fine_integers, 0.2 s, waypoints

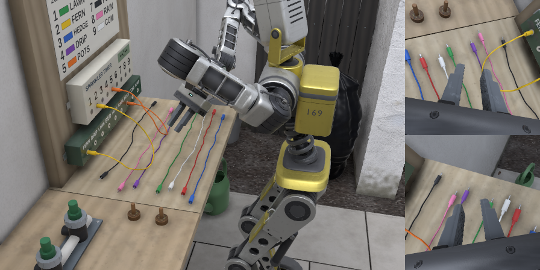R 375 -226 144, 54 -47 -70, -76 -62 -17, 24. L 345 169 189, 46 50 -73, 84 -52 17, 24. Base. Camera -68 1314 909, 23 -82 -53, -96 -27 0
37460,-22583,14418,24263,-12625,11279,2439,34510,16915,18939,-23516,-14189,-10324,2435,0,0,0

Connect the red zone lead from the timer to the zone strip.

34591,-24630,12273,21500,-14894,9694,2439,30979,21497,13995,-20387,-16260,-8863,2435,13,2,6
